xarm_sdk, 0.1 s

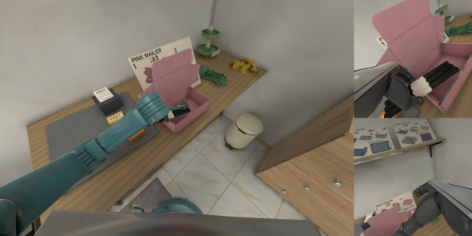R 609 -338 552, -7 82 -57, 100 9 0, 96, tips 15 -12 123, 21 106 124, 4 106 125. L 498 69 122, 12 -19 -97, -90 -44 -2, 40, tips 15 -20 124, 21 -74 125, 4 -75 125. Base. Head 2 53. Camera 164 2 540, 61 2 -79, 3 -100 0
right.set_servo_cartesian([608.7, -337.9, 551.9, 179.7, -55.1, 95.2])
right.set_gripper_position(850)
right.move_thumb(15.1, -12.1, 123.1)
right.move_index(21.2, 105.7, 124.2)
right.move_middle(4.1, 106.4, 125.3)
left.set_servo_cartesian([497.6, 68.8, 121.6, -178.5, -12.8, -64.0])
left.set_gripper_position(353)
left.move_thumb(15.1, -19.7, 124.2)
left.move_index(20.6, -74.3, 125.2)
left.move_middle(4.4, -74.8, 125.0)
base.move(0.0, 0.0, 0.0)
head.move(1.9, 52.5)

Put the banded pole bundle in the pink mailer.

right.set_servo_cartesian([608.9, -338.0, 551.8, 179.7, -55.1, 95.2])
right.move_thumb(15.0, -12.0, 123.1)
right.move_index(21.2, 105.6, 124.3)
right.move_middle(4.0, 106.3, 125.3)
left.set_servo_cartesian([526.7, 27.6, 121.0, -178.5, -12.8, -57.6])
left.set_gripper_position(223)
left.move_thumb(18.4, -56.1, 111.4)
left.move_index(20.0, -49.2, 118.2)
left.move_middle(4.9, -60.8, 121.0)
